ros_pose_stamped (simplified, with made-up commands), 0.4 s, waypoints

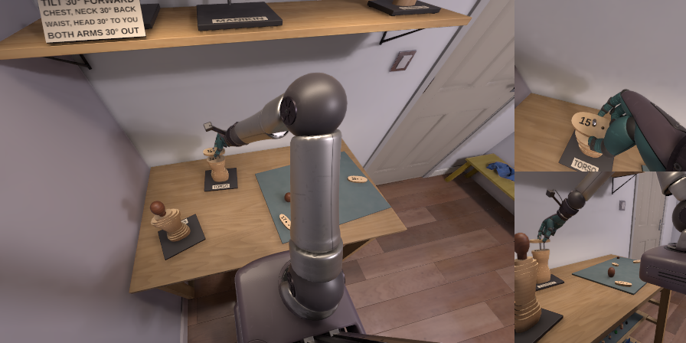R 620 190 220, 3 49 -87, 100 -9 -1, 24, tips 15 20 125, 15 73 125, 7 45 64, -10 43 56, -22 42 51. Base. Camera 16 139 805, 61 -13 -79, -21 -98 0
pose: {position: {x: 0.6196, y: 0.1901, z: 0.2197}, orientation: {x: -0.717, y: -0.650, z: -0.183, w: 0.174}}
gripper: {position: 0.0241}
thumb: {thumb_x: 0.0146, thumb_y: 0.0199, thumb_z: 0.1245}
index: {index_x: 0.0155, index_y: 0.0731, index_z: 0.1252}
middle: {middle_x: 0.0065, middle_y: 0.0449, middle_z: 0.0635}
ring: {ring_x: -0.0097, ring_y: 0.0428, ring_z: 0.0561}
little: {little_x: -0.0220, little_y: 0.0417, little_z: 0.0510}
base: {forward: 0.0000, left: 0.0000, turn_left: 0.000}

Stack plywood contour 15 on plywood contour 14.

pose: {position: {x: 0.6192, y: 0.1903, z: 0.1856}, orientation: {x: -0.716, y: -0.651, z: -0.184, w: 0.173}}
gripper: {position: 0.0089}
thumb: {thumb_x: 0.0144, thumb_y: 0.0238, thumb_z: 0.1240}
index: {index_x: 0.0154, index_y: 0.0690, index_z: 0.1247}
middle: {middle_x: 0.0065, middle_y: 0.0447, middle_z: 0.0641}
ring: {ring_x: -0.0100, ring_y: 0.0423, ring_z: 0.0565}
little: {little_x: -0.0217, little_y: 0.0417, little_z: 0.0509}
base: {forward: -0.0001, left: -0.0001, turn_left: 0.000}
